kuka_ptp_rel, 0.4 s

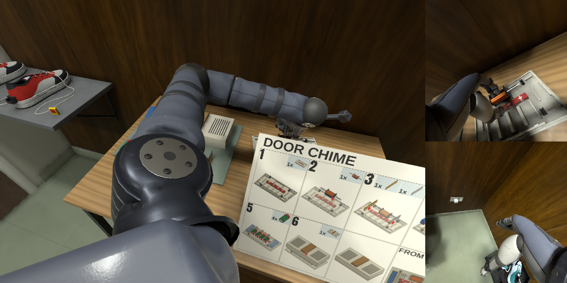R joints 93 38 -57 85 -117 97 -142, 628 -229 1123, 0 0 -100, 100 0 0, 96, tips 15 -12 123, 21 106 124, 4 106 125, -13 107 122, -28 104 102. L joints 70 69 -83 103 43 -88 104, 521 465 828, 3 1 -100, -40 -92 -2, 27, tips 15 -25 124, 23 -67 124, 6 -67 124, -10 -41 65, -21 -39 59. Torso joints 617. Head 69 45. Camera 76 74 1332, 26 66 -71, 93 -36 0

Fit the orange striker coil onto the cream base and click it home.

R: PTP_REL {A1 -0.05, A2 0.72, A3 0.32, A4 0.97, A5 0.30, A6 0.21, A7 0.24}
L: PTP_REL {A1 2.38, A2 1.31, A3 2.10, A4 2.61, A5 1.75, A6 -3.76, A7 -1.76}
L: GRIP(30.4)
L: SET_index({index_x 0.1, index_y -0.8, index_z 1.1})
L: SET_middle({middle_x 0.3, middle_y -1.0, middle_z 1.0})
